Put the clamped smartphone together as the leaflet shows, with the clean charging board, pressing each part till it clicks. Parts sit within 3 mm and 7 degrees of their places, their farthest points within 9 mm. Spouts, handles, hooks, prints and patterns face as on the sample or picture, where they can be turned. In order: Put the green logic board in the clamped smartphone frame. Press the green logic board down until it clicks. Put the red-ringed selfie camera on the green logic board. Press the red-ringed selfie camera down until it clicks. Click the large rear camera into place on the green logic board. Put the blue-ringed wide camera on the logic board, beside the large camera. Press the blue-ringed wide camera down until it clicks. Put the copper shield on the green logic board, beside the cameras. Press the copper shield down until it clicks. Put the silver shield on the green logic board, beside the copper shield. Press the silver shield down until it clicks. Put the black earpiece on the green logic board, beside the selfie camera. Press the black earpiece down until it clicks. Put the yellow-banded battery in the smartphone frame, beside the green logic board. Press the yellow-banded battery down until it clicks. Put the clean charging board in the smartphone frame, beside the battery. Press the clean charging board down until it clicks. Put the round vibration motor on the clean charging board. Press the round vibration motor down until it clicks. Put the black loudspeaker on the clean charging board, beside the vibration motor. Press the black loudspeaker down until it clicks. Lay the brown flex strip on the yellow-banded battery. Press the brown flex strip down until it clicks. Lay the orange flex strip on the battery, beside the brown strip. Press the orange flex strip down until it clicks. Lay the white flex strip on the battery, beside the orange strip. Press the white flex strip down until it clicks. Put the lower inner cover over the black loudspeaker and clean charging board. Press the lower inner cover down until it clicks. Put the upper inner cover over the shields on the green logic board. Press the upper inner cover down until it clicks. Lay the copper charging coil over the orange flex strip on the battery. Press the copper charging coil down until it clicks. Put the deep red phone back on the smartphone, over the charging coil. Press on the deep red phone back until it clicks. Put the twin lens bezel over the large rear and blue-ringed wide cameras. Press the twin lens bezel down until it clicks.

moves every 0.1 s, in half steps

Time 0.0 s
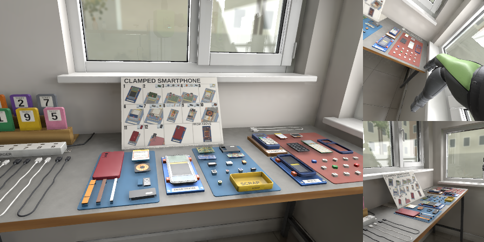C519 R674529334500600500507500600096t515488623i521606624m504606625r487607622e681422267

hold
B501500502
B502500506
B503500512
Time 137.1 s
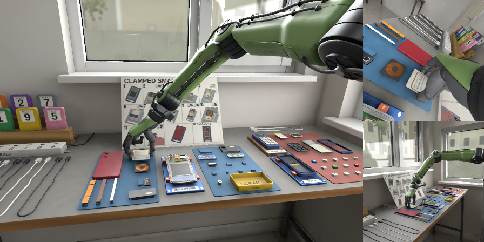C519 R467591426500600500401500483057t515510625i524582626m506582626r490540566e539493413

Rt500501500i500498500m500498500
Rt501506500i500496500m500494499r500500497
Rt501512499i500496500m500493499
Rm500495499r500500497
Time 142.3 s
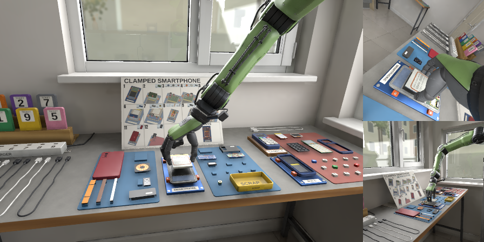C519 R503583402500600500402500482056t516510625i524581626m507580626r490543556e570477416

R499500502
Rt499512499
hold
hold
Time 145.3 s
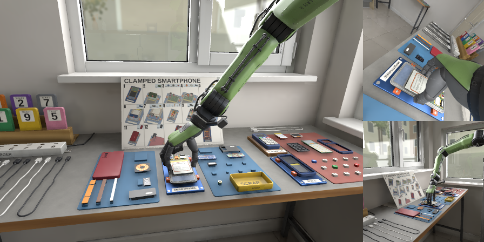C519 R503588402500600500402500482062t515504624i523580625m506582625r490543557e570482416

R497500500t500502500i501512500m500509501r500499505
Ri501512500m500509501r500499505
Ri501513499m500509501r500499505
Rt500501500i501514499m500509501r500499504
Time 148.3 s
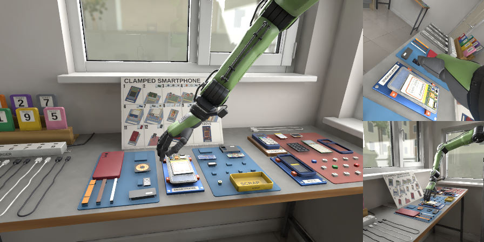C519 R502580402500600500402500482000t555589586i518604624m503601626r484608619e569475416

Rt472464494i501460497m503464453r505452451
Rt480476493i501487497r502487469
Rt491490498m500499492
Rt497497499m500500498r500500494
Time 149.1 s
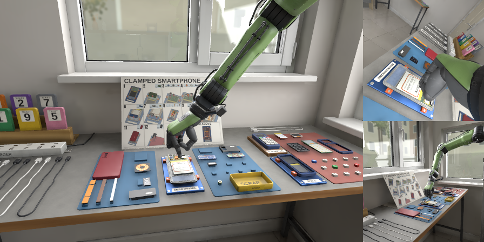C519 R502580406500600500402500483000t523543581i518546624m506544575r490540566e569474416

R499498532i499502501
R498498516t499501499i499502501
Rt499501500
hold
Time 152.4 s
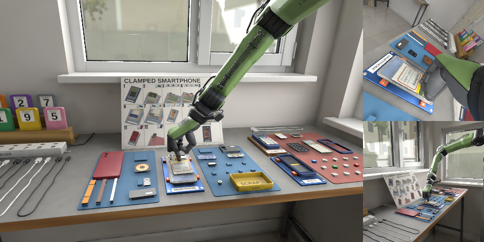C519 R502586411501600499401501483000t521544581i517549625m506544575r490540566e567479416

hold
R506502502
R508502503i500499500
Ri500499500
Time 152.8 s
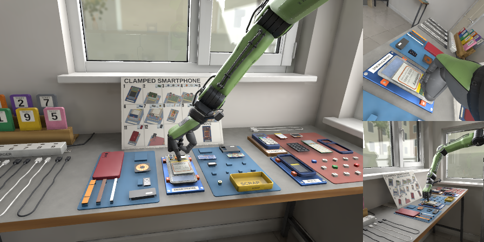C519 R503586411502600499401502484000t521544581i517550625m506544575r490540566e567479416

R506504502500500497500
Ri500497499
hold
R506502502500500500500
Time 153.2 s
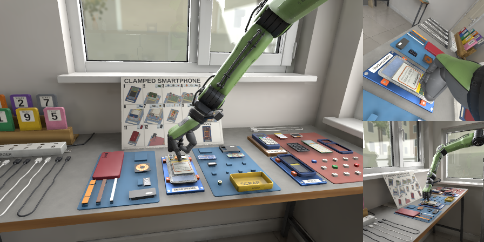C519 R503586411503600499401503484000t521544581i517549625m506544575r490540566e567478416

Ri500498499
R504502501
hold
R500500493
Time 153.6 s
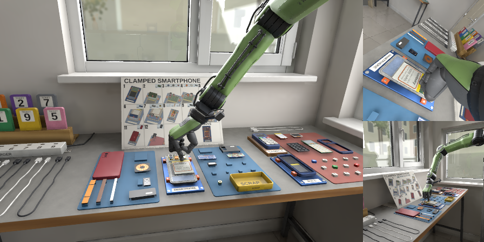C519 R504587411503600499401502484000t521544580i518546624m506544575r490540566e567479416

R501500486
R500500480
R499500477
R499500477
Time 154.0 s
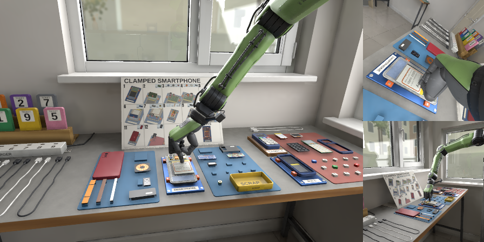C519 R504587408503600499401503484000t521544580i518545624m506544575r490540566e568479416

R499498477
R499498482503500500500
R499500484
R500500490
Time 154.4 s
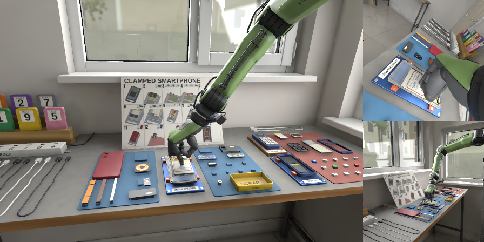C519 R503587404503600500401503484000t521544580i518545624m506544575r490540566e568479416

hold
hold
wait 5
R500502500
R500508500
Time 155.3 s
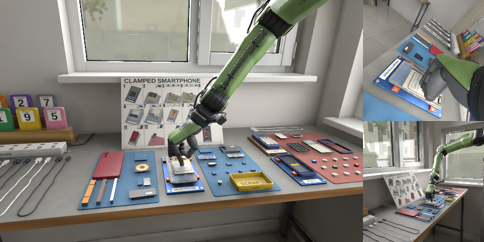C519 R504587403503600500401503484000t521544580i518545624m506544575r490540566e568479416

R500510500
R503510500i500502501
Ri499504502
hold
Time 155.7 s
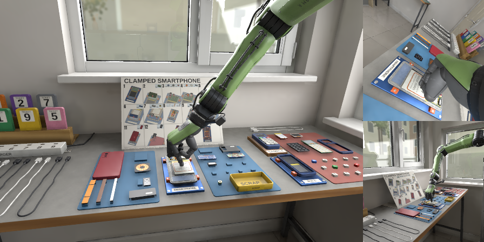C519 R503587403502600500401502484000t521543581i518542622m506544575r490540566e567480416

hold
Ri499506502
Ri499507502
R507512500i499507503
R507514500i499508503
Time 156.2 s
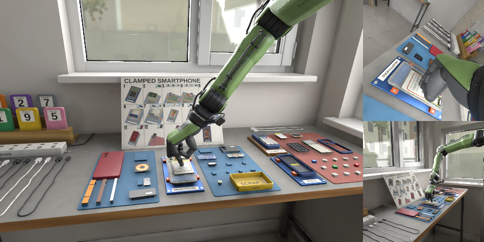C519 R502587403503600500401503484000t521543581i518542622m506544575r490540566e567480416

Ri498510503
Ri498512504
hold
Ri498514505
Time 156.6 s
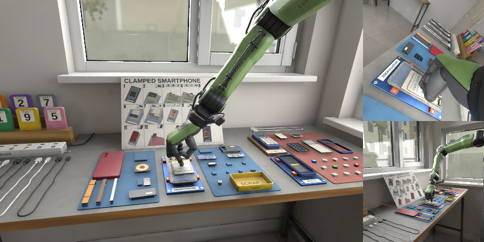C519 R502587403503600500401503484000t521543581i518541622m506544575r490540566e566480416

hold
Ri497515505
Ri497520506
R512514501i496521506
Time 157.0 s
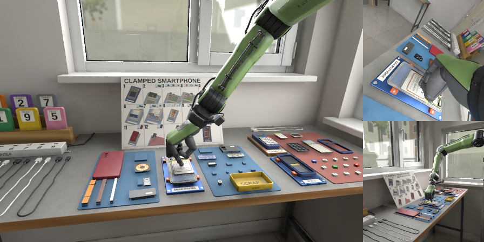C519 R502587403503600500401503483000t521544581i518541622m506544575r490540566e566480416

R512516501i496522506
R510516500i496523506
hold
Ri496524506
Ri496525506
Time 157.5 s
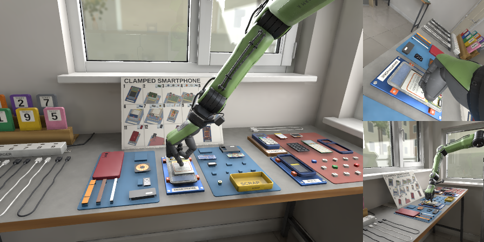C519 R502587403503600500401503483000t521544580i518541622m506544575r490540566e566480417

Ri496526507
R512508501e520508497
R512494501i496528507e520494497
R509478502i496528506e518478496
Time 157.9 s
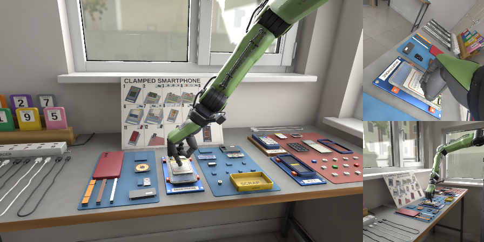C519 R503586403503600500401503484000t521544581i516557627m506544575r490540566e567479416

R504466501i496527504e511468498
R503468500i500499500e507470498
R501480498i502487498e503484500
Ri502483497
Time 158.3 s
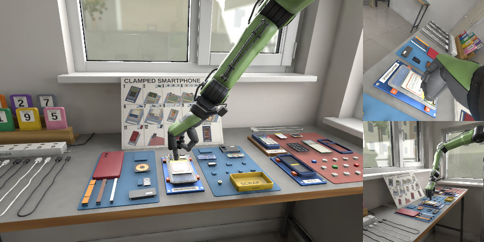C519 R504580403503600500401503484000t521544581i516559627m506544575r490540566e568473416

hold
Ri501494499
Ri501496499
R501500498i501495499
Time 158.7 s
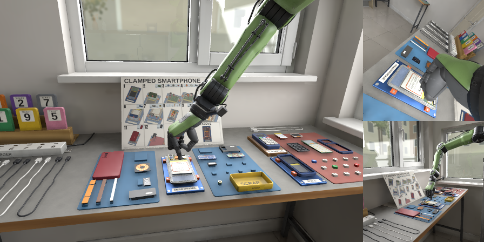C519 R503581403503600500401503484000t521544581i517550625m506544575r490540566e568473416

R501510498e503512500
R500524500e503526500
R498536499e500536500
R498534499e500536500
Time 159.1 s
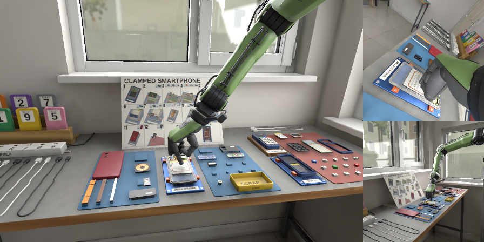C519 R503586403503600500401503484000t521544581i517547624m506544575r490540566e568477416

R500522500e500524500
Ri500501500
hold
Ri499503501
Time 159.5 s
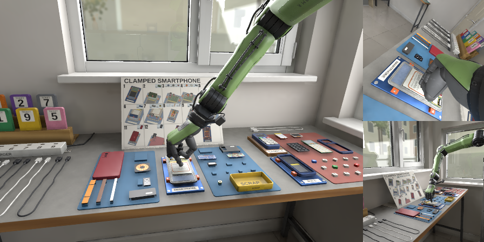C519 R502587403502600500401502484000t521544581i518544623m506544575r490540566e567480416

hold
Ri499504502
R509504502
R507496500e508494499
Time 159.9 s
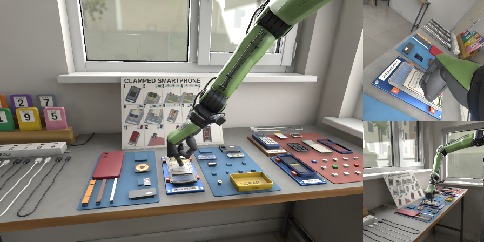C519 R503587403503600500401503484000t521544581i518544623m506544575r490540566e567479416

R506482502i499507502e508482499
R502466501e504466498
R501452498i500501500e493452502
R501442498e485442504
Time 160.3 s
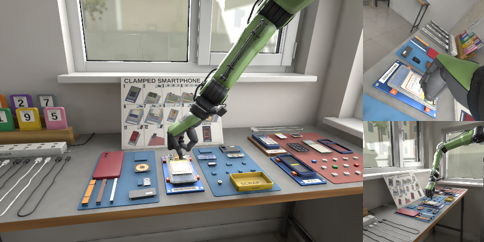C519 R503579403503600500401503484000t521544580i518547624m506544575r490540566e567473416

R503444500e489446502
R504448501i500502501e494452501
R504450501i500502501e500456500
R504448501e500456500
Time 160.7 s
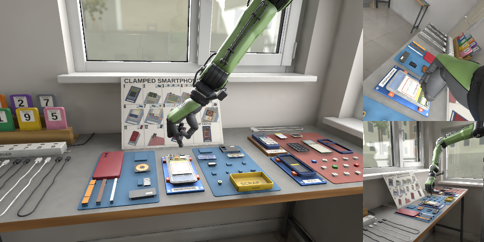C519 R503569403504600500401504483000t521544581i518548625m506544575r490540566e566461417

R504450501e503458500
R504450501e500456500
R503450500e500456500
R503448500e497454500
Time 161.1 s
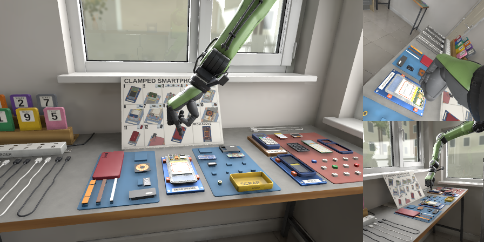C519 R503560403504600500401504484000t521544581i518548625m506544575r490540566e566451416

R503450500e500456500
R506450499e503458500
R506456499e508464499
R503466500e515474496
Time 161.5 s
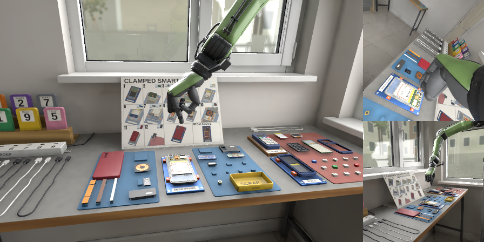C519 R503550403504600500401504484000t521544581i518548625m506544575r490540566e567442416

R502480501e511486498
hold
hold
hold
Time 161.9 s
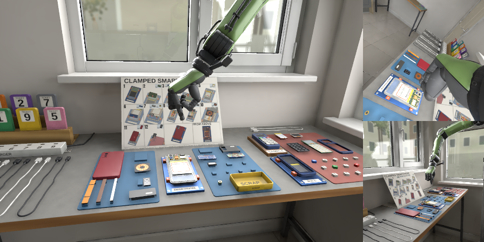C519 R504548403503600500401503484000t521544581i518548625m506544575r490540566e568440416

hold
hold
Rt499500501i499502500
Rt499499515i498515503
Rt497483537i497536504
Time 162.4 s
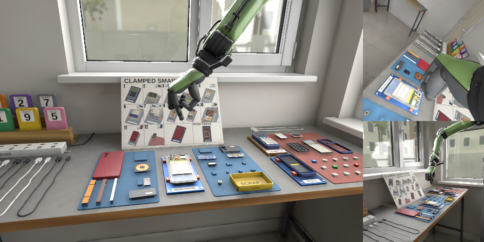C519 R503548403503600500401503484000t521544585i517552626m506544575r490540566e568440416

Rt495455541i498548500
Rt496450526i500540496
Rt497461505
Rt499482497
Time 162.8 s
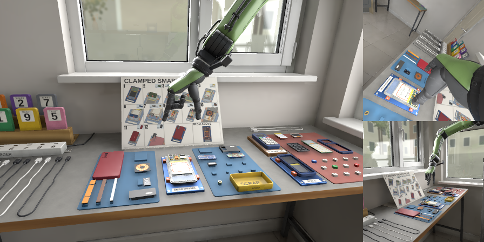C519 R503548403503600500401503484063t516495625i515602625m506544575r490540566e568440416

hold
Ri500502499
hold
R499502504500504500500t500512501i500494501
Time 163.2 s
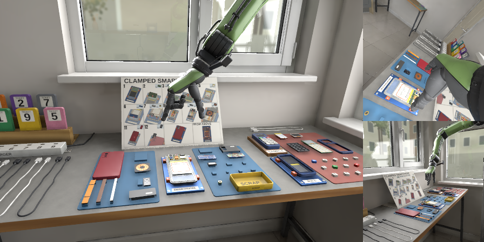C519 R503548403503600500401503484070t515488623i515602625m506544575r490540566e568440416

R498504513500510503500t500516500i500488500
R494506525502518504500t500516496i500490500
R494510538503526502500t500513488i500494497
R497514545503532502500t501512484i500491486
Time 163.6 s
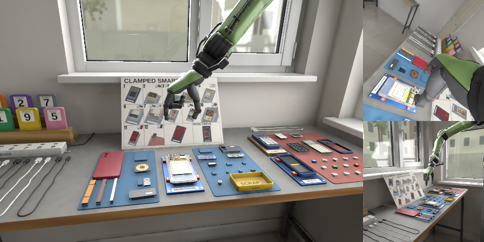C519 R502549409501600501400501496043t515508619i515589625m506544575r490540566e570443415

R499516544504534505500t501510487i501489482
R502516544504534505500t501512494i501490486
R505516541502534504500t500509498i501490494
R506520539500534503500t500504500i500494499
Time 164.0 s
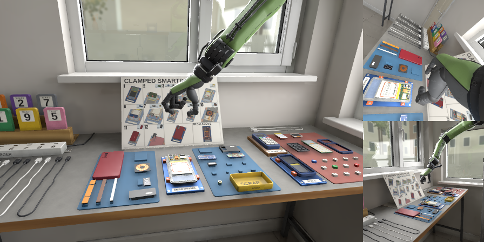C519 R503552417499600503402498519024t517521607i516576608m506544575r490540566e575450413

R508522536500534503500i501495500
R511522533502534501500
R512522531502534501500i500498500
R516524529499534502500t500499500
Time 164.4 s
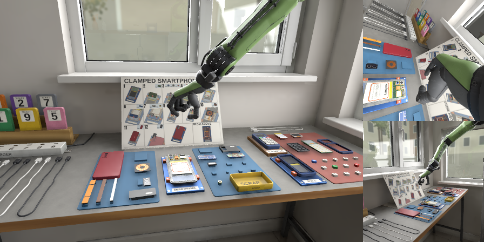C519 R505557426497600504411496546019t517523607i517570608m506544575r490540566e579457410

R518526526499534502500t500502499i500497499m500500498r500500499
R519528521499534502500t500500499i500499500m500500499r500499500
R520528517499534502500t500501500i500501500
R521530515499534502500m500500501r500500501
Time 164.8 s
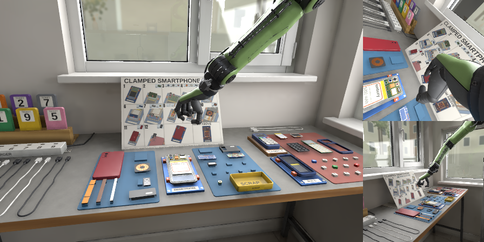C519 R509563431497600503426495567018t517524606i517569607m506544573r490540566e581464405

R523530512497534500500i500501500
R527532507497534500500
R526534502498534499500
R526536499498534499500
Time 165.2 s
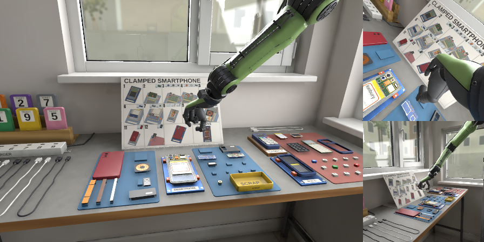C519 R515571432497600502446497584018t517524607i517570608m506544574r490540566e582472400

R528536496497534500500
R529538491496534499500
R529540484497534498500
R528540479497532498500
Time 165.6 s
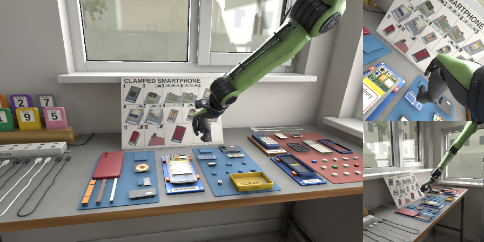C519 R521579431498600500469500595018t517524607i517570608m506544574r490540566e582479393

R525536476497528498500
R522532477497526498500
R519524481498520496500
R511516486498512499500
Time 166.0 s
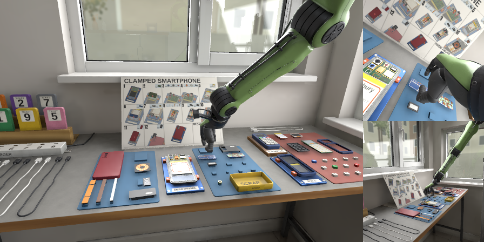C519 R526585426499600497486503599018t517524607i517570608m506544574r490540566e580485388

R506508492
R502502497500502500500
hold
hold
R499496502501498498500
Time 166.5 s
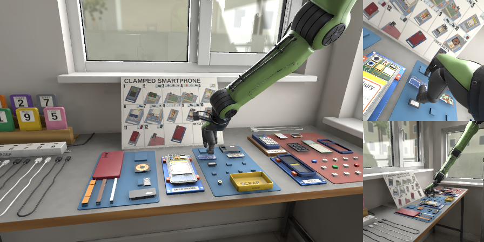C519 R527587425500600496490504599018t517524607i517570608m506544574r490540566e580486387

R498496503
R499496504
hold
hold
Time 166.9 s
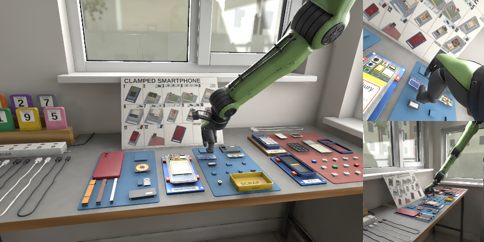C519 R527586426501600497489503599018t517524607i517570608m506544574r490540566e580485387

hold
R500506500e502506501
R500518500e502520501
R500532497e502534501
R500540497e502540501
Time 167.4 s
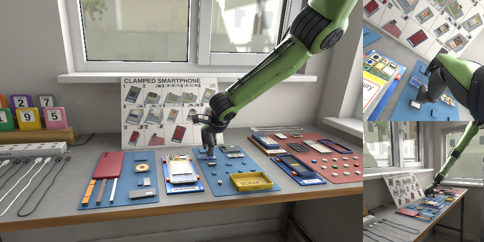C519 R527589426501600497489503599018t517524607i517570608m506544574r490540566e580489387

R500536500e502536501
R500520500e503520502
hold
hold
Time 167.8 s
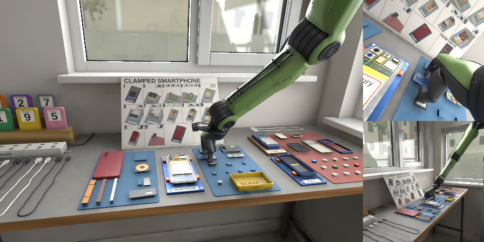C519 R527595425500600497489503599018t517524607i517570608m506544574r490540566e581494387

Rt501500500
hold
Rt501501500i500499500
Rt500505500i500495500
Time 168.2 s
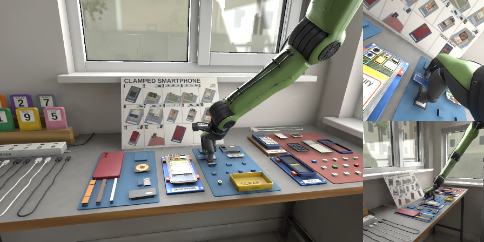C519 R527595425500600497489503599017t517524606i517570608m506544574r490540566e580494387

hold
Rt500504500i500495500
Rt500501500i500496500
Rt500499499i500498499r500500499
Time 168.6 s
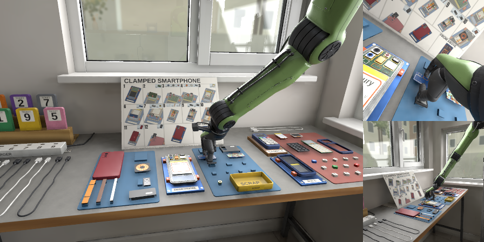C519 R527595425500600497489503599011t517528607i517565608m506544574r490540566e580494387

Rt500501498i500497498m500500497r500500497
hold
Rt501505499i501496499m500500497r500500497
Ri501495499m500500497r500500497
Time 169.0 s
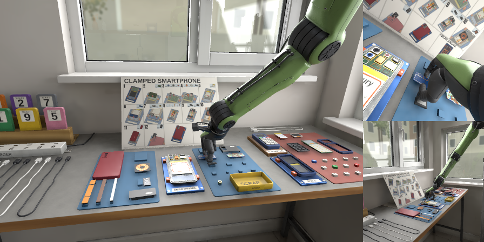C519 R527595425500600497489503599011t517528606i518564607m506544571r490540563e580494387

Rt501505498i501494498m500500497r500500497
Rt500506497i501493497m500500497r500500497
R500496500t500507497m500500497r500500497
R500486500e500486500
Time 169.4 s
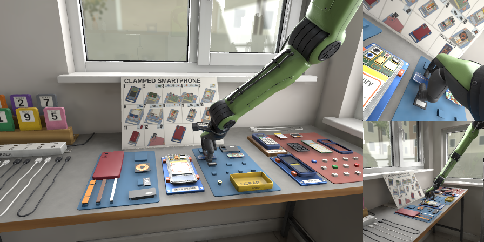C519 R527595425500600497489503599011t518528606i518564608m506544568r490540560e581494388

R500480500t500506498m500500497r500501498e498480499
R500484500e498484499
R500494500e500496500
Rt500506497m500501498r500501499e502500501
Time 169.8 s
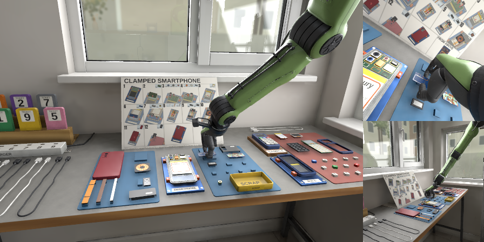C519 R527592425500600497489503599011t518528607i518564607m506544564r490541557e580491387

hold
hold
Rr500501499
R496490492
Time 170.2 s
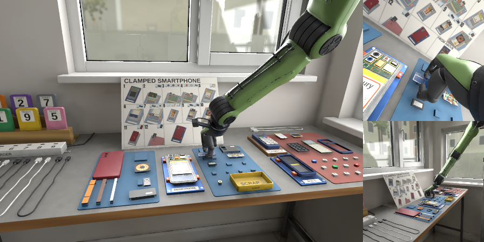C519 R527592425501600497489503599011t518528607i518564607m506545563r490542556e580491387

R490472480503498500500
R481450466
R473432453504500501500
R469422447506500502500
